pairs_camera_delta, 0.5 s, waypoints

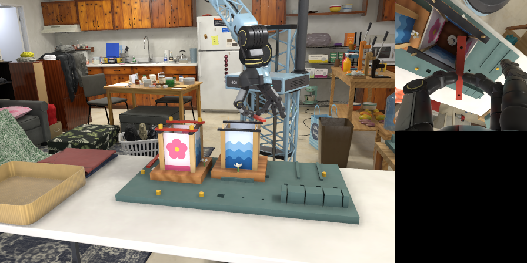R 213 -60 1218, 8 96 27, 96 -14 23, 8, tips 0 -19 159, 30 96 176, 0 13 160, -30 95 176. Base. Camera 542, -3 -96 -27

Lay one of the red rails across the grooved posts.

position x=-90 y=-17 z=+49 rotation rx=+1.4 ry=+24.2 rz=+7.4 grip=-8 thumb thumb_x=+0 thumb_y=+6 thumb_z=-3 index index_x=+0 index_y=+0 index_z=+0 middle middle_x=+0 middle_y=-11 middle_z=-6 ring ring_x=+0 ring_y=+1 ring_z=+0 | base forward=+0 left=+0 turn_left=+0.0
